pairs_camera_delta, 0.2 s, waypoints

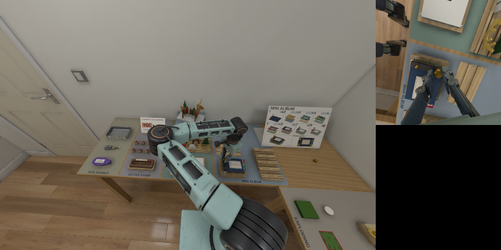R 230 204 775, 0 71 71, -44 -63 63, 21. Base. Camera 782, 0 -71 -71

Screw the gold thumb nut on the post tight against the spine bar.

position x=+0 y=+0 z=+0 rotation rx=+0.0 ry=+19.8 rz=+19.9 grip=-9
